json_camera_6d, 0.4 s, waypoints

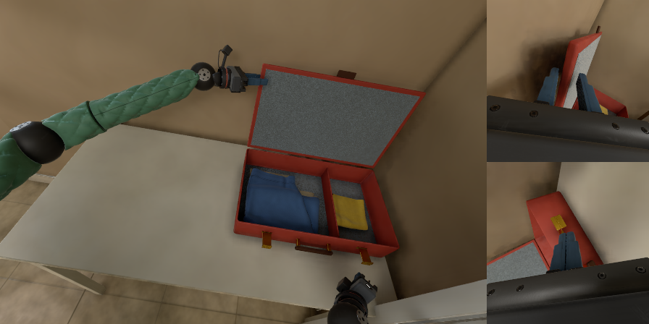R 355 356 676, 56 -8 83, -47 79 40, 0. L 67 -291 778, 96 -6 28, 25 65 -72, 29. Base. Camera 799, 12 -64 -76
{"right": {"position": [0.355, 0.356, 0.676], "rotation": [0.681, 0.612, -0.402, -0.473, 0.787, 0.397], "gripper": 0.000}, "left": {"position": [0.067, -0.291, 0.778], "rotation": [0.140, -0.756, -0.640, 0.247, 0.652, -0.717], "gripper": 0.029}, "base": [0.000, 0.000, 0.000]}

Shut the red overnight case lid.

{"right": {"position": [0.355, 0.356, 0.675], "rotation": [0.675, 0.616, -0.407, -0.475, 0.784, 0.399], "gripper": 0.005}, "left": {"position": [0.067, -0.284, 0.770], "rotation": [0.137, -0.730, -0.669, 0.220, 0.681, -0.698], "gripper": 0.021}, "base": [0.000, 0.000, 0.000]}
